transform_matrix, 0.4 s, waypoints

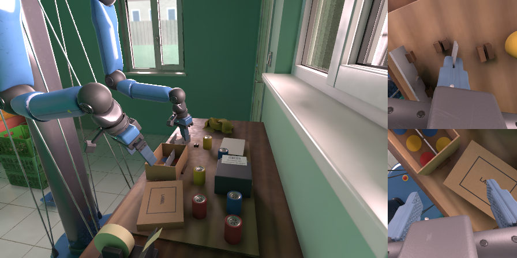R 370 -174 969, 24 40 -88, 86 -51 0, 94. L 412 219 852, 11 18 -98, 86 -52 0, 2. Base. Camera 643 -684 1282, -19 90 -38, 98 20 -1
right matrix: 0.449 0.862 0.236 0.370 0.762 -0.507 0.403 -0.174 0.467 -0.001 -0.884 0.969; gripper: 0.094
left matrix: 0.504 0.857 0.109 0.412 0.838 -0.516 0.180 0.219 0.211 0.000 -0.978 0.852; gripper: 0.002
base: 0.000 0.000 0.000

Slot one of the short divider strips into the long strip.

left matrix: 0.739 0.665 0.111 0.414 0.654 -0.747 0.123 0.147 0.164 -0.018 -0.986 0.925; gripper: 0.000
